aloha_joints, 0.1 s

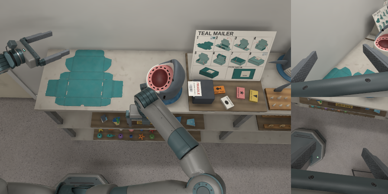R joints -2 114 14 124 -63 86 -143, 401 -450 237, 0 0 -100, 0 -100 0, 128. L joints 96 32 -78 106 57 -43 44, 731 -44 374, 66 -69 -32, -72 -69 0, 128. Torso joints 611. Base. Camera 70 -450 1230, 42 0 -91, 2 -100 0
[1.678, 0.567, -1.353, 1.857, 0.987, -0.751, 0.771, 1.00, -0.041, 1.995, 0.251, 2.164, -1.108, 1.494, -2.504, 1.00, 0.611, 0.000, 0.000, 0.000]

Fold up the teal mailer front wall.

[1.717, 0.504, -1.400, 1.846, 1.250, -0.991, 0.954, 1.00, -0.040, 1.994, 0.250, 2.164, -1.107, 1.495, -2.504, 1.00, 0.611, 0.000, 0.000, 0.000]
